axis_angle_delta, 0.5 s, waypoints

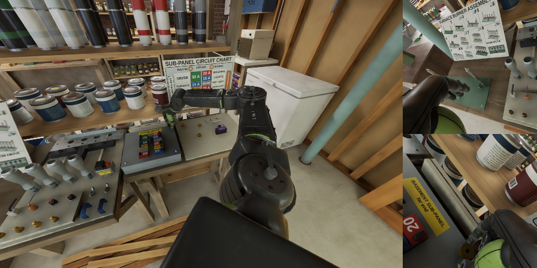R 515 -527 907, 1 1 -100, 95 -31 0, 10, tips 15 29 125, 15 64 125, 7 44 72, -10 42 64, -21 40 57. L 574 137 1146, 0 0 -100, -100 0 0, 96, tips 15 12 123, 21 -106 124, 4 -106 125, -13 -107 122, -28 -104 102. Base. Head -61 40. Camera 64 -77 1358, 37 -67 -64, -88 -48 0

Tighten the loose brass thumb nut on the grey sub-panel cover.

right position: 0.0 0.1 0.0; gripper: 1.1; thumb: -1.5 0.1 0.0; index: 1.5 -0.1 0.0; middle: 0.0 0.0 0.0; ring: 0.0 0.0 -0.1; little: 0.0 0.0 0.0
left position: 0.0 0.1 0.0; rotation: -0.99 -0.17 0.02 0.1
base: 0.0 0.0 0.0
